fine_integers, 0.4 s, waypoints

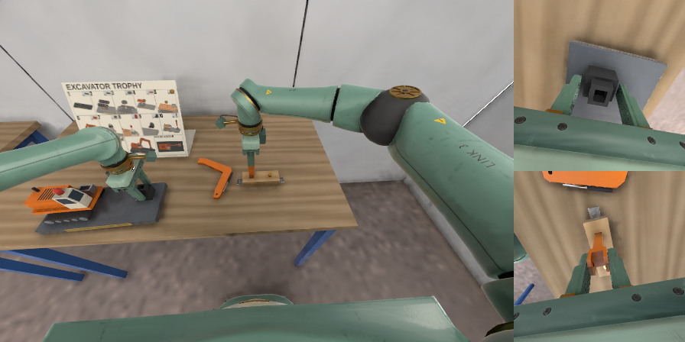R 535 -6 132, 0 1 -100, 100 0 0, 25. L 477 362 64, 0 0 -100, -100 -5 0, 52. Base. Camera 140 -4 555, 63 -3 -78, -5 -100 0
53518,-574,13194,-22154,-22156,-33,2478,47665,36172,6423,22753,-21603,29,5212,0,0,0

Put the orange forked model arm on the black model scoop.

53428,-627,14675,-22253,-22072,-67,6,47615,36187,7868,22856,-21503,46,5213,-42,-36,9
